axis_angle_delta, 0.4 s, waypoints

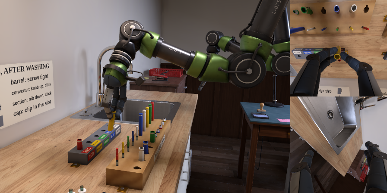R 393 -338 201, 67 -27 -70, 64 -26 72, 126, tips 0 -75 146, 12 74 147, -12 74 147. L 554 365 166, 14 -4 -99, 8 100 -3, 5, tips 0 12 145, 12 -11 147, -12 -9 146. Base. Camera 260 1032 365, 27 -94 -20, -96 -28 2

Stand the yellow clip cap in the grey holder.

right position: 0.0 0.0 0.0; rotation: -0.05 -0.97 0.22 0.1; index: 0.0 0.0 0.0; middle: 0.0 0.0 0.0
left position: 9.1 -7.6 -5.0; rotation: -0.28 -0.96 -0.04 6.9; gripper: 0.0; thumb: 0.0 -0.7 -0.3; index: 0.0 0.7 -0.3; middle: 0.0 0.5 -0.2
base: 0.0 0.0 0.0
